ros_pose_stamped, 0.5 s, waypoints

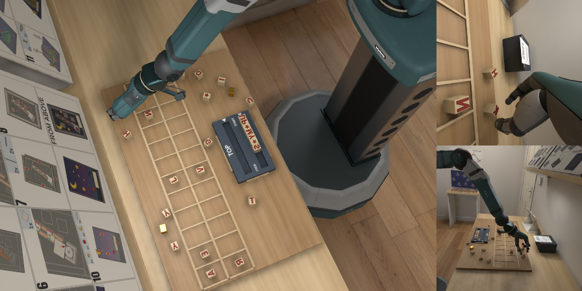R 755 -120 63, 26 -49 -83, 89 46 0, 19, tips 15 23 124, 16 71 126, 6 44 74. Base. Camera 753 526 1206, -17 -35 -92, -92 38 2
pose: {position: {x: 0.7551, y: -0.1203, z: 0.0631}, orientation: {x: 0.497, y: 0.818, z: -0.148, w: 0.249}}
gripper: {position: 0.0195}
thumb: {thumb_x: 0.0148, thumb_y: 0.0229, thumb_z: 0.1242}
index: {index_x: 0.0156, index_y: 0.0707, index_z: 0.1257}
middle: {middle_x: 0.0058, middle_y: 0.0440, middle_z: 0.0744}
base: {forward: 0.0000, left: 0.0000, turn_left: 0.000}

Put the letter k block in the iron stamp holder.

pose: {position: {x: 0.7543, y: -0.1200, z: 0.0604}, orientation: {x: 0.450, y: 0.823, z: -0.168, w: 0.304}}
gripper: {position: 0.0197}
thumb: {thumb_x: 0.0150, thumb_y: 0.0231, thumb_z: 0.1243}
index: {index_x: 0.0154, index_y: 0.0708, index_z: 0.1257}
middle: {middle_x: 0.0057, middle_y: 0.0440, middle_z: 0.0744}
base: {forward: 0.0001, left: 0.0000, turn_left: 0.000}
